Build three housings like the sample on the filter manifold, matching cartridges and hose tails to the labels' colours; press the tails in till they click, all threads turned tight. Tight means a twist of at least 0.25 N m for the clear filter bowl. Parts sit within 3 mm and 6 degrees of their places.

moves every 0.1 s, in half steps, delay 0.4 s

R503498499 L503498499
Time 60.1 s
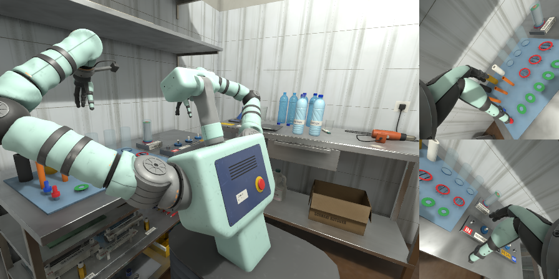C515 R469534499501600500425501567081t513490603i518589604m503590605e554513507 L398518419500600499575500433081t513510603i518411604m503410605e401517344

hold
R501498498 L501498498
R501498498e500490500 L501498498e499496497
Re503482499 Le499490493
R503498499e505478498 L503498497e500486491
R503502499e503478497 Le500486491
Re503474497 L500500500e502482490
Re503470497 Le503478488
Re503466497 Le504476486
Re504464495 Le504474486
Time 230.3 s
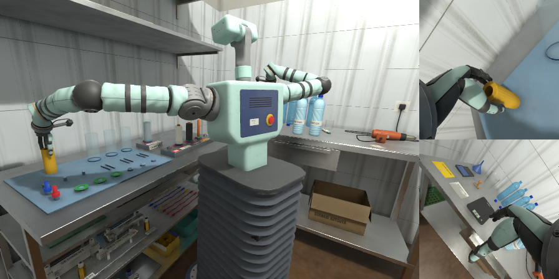C515 R595517585500600500536500593081t513490603i518589604m503590605e647494522 L334570448500600500580500440056t513495605i521426606m505427606e414508400

Lt500495500i499503500m500506500
Lt500489500i499509500m500511500
Lt500488500i500510500m500512500
Lt500489500i500510500m500512500
Li500511500m500503500
Lt500494499i500503499m500504498
Lt501484496i499504498m500508496
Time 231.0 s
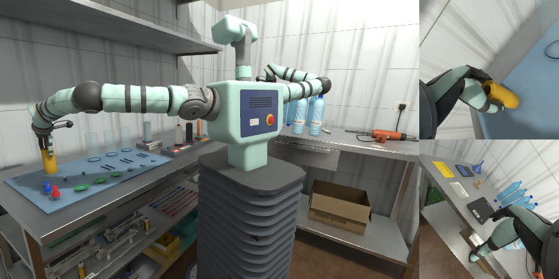C515 R596517585500600500536500593081t513490603i518589604m503590605e647494522 L334571448500600500580500440044t513489605i520431606m505434606e414509400

Lt501481495i499505498m500509496
Lt501479495i499509498m500511497
Lt500481495m499512497
hold
hold
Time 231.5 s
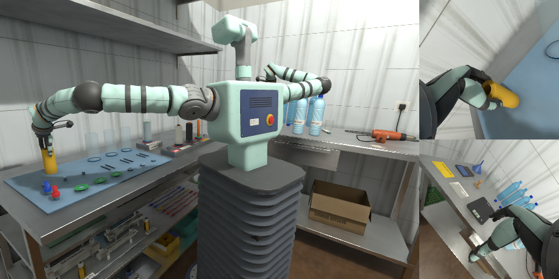C515 R596517585500600500536500593081t513490603i518589604m503590605e647494522 L334571448500600500580500440034t514484605i520438605m505438605e414509400

L504480500
L505460502
L518448514499502502500
L532438527499504502500
L546430540500506500500t501480495i499510498m500512496
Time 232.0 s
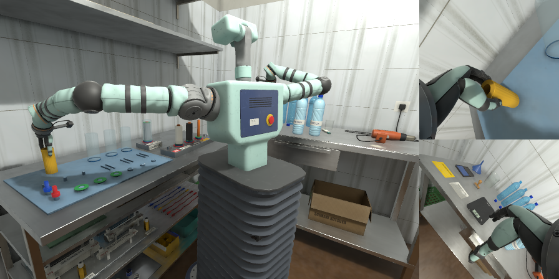C515 R596517585500600500536500593081t513490603i518589604m503590605e647494522 L334571448500600500580500440033t513484604i520438605m505439605e414508399

L557424549501508498500t501477494i499511498m500514496
L562420553501510498500t501474492i499512497m500515495
L564420554500510500500t502473492i498513497
L564422554500510500500
L565426557501510498500
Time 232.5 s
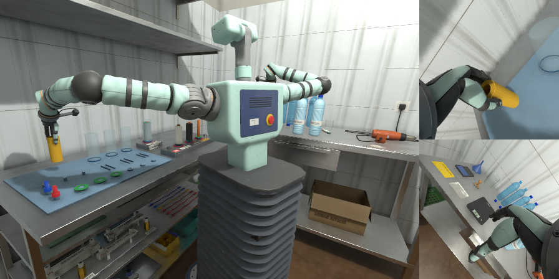C515 R596517585500600500536500593081t513490603i518589604m503590605e647494522 L341555455500600500578500437033t513484604i520438605m504439605e417498396

L570440564501510498500
L577454569501512498500
L581470570501512498500
L582482573501512498500
L582488573500514500500
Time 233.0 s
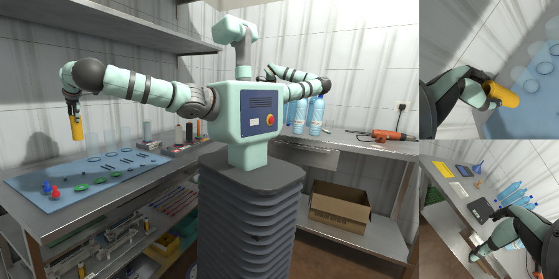C515 R596517585500600500536500593081t513490603i518589604m503590605e647494522 L358535471500600500572500431032t513484604i520439605m504439605e418493395

L583488574500514500500e483504538
L583486574501512498500e482504547
L582486571503512499500
L582488571503514499500
L584488572501514498500
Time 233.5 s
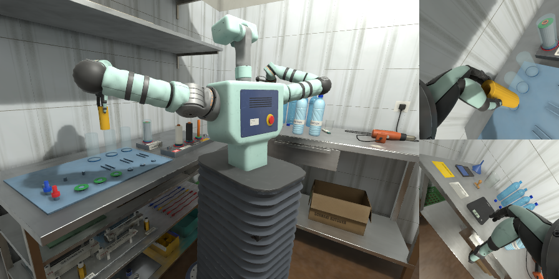C515 R596517585500600500536500593081t513490603i518589604m503590605e647494522 L380530491499600499563500423032t513484604i520439605m504439605e414494403

L583488574500512500500
L582488573500512500500
L582488571501512498500
L584486572501512498500
L582488571502512501500
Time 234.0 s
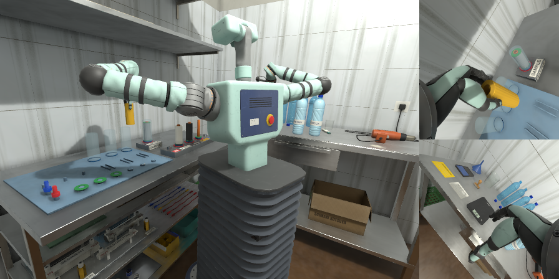C515 R596517585500600500536500593081t513490603i518589604m503590605e647494522 L403527511500600500554500416032t513484604i520439605m504439605e410497421

L582488571502514501500t501473491
L582488571501514498500
L581488570501512498500
L581488570502512501500
L582486571502512501500
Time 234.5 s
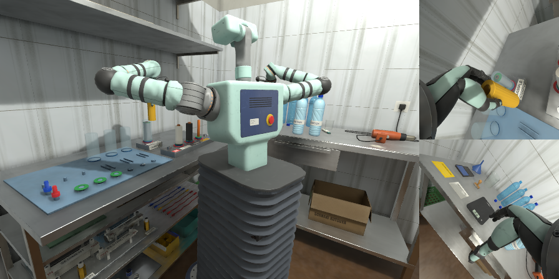C515 R596517585500600500536500593081t513490603i518589604m503590605e647494522 L425525532499600500544500410032t513484604i520439605m504439605e411496445

L581486570503512499500
L581488570503512499500
L581488570503512499500
L581488570503514499500
L579488570503514499500
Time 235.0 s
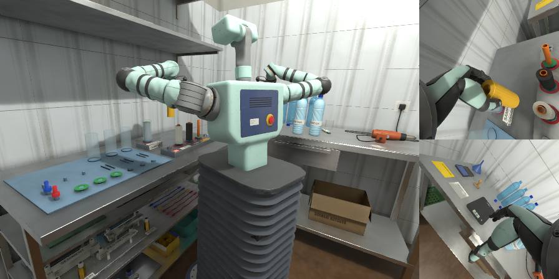C515 R596517586500600500536500593081t513490603i518589604m503590605e647494521 L448522553500600499533499405032t513483604i520439605m504439605e421494469

L579488570502512501500
L574490565502510501500
L566496558503510499500
L544506539503508499500
L523514521
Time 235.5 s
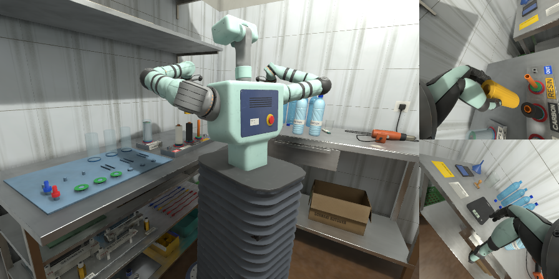C515 R596517586500600500536500593081t513490603i518589604m503590605e647494521 L470519573500600499521499402032t513483604i520439605m504439605e440492490

L508510506t500477494i499511498m501514495
Lt500481495i499508498m501512496
hold
L497496497m500511496
L499496497i499508499
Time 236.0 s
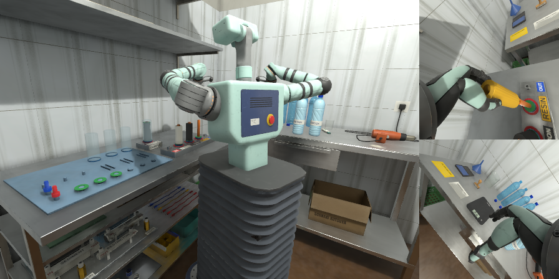C515 R596518586500600500536500593081t513490603i518589604m503590605e647494522 L484521585500600499515499401032t513483604i520439605m504439605e453494498

hold
hold
hold
hold
hold
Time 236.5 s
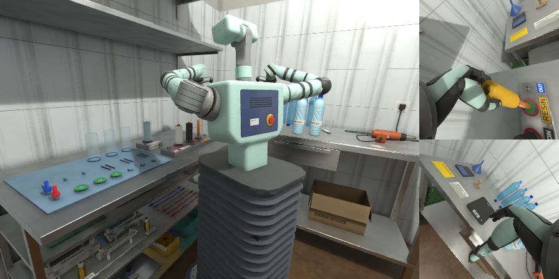C515 R596518586500600500536500593081t513490603i518589604m503590605e647494521 L483522586500600500515500401033t512484604i520439605m506439605e453494498

L499496493
L497496492
hold
Lt502481496
hold
L502498496
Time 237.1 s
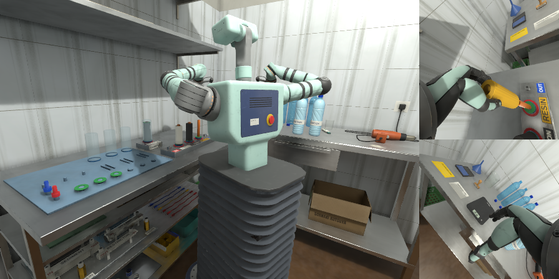C515 R596518586500600500536500593081t513490603i518589604m503590605e647494521 L483521585500600500515500401033t512484604i520439605m506439605e452494497

L502508496
L501524498503500499500
L501530498
L499528497
L499516497
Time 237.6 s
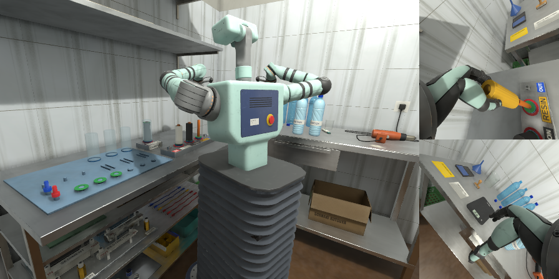C515 R596517586500600500536500593081t513490603i518589604m503590605e647494521 L483522585500600500515500401033t512484604i520439605m506439605e452494497

L502504496501500498500
hold
L500496496
hold
L497504497
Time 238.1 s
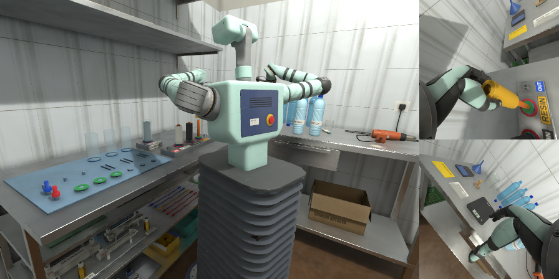C515 R596517586500600500536500593081t513490603i518589604m503590605e647494521 L483529585500600501515501401033t513484604i520439605m506439605e450498497

L497514497
L499516497498500499500
L499512497
hold
Lt503480495
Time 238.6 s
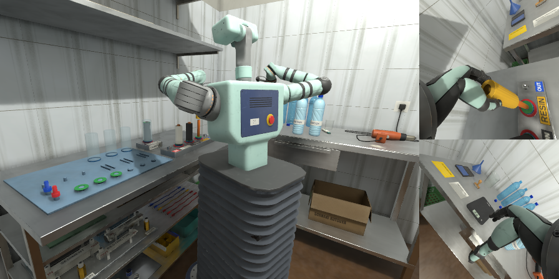C515 R596517586500600500536500593081t513490603i518589604m503590605e647494521 L483531585501600501515501401033t513484604i520439605m506439605e450500497

hold
hold
L500516496
L502536496
L501548498
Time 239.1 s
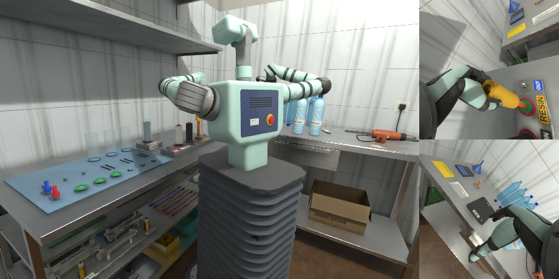C515 R596517586500600500536500593081t513490603i518589604m503590605e647494521 L483533585501600500515500401033t514484604i520439605m506439605e450501497

L499556497
L500560496
L500560496t500480495
L500558496
L500552496
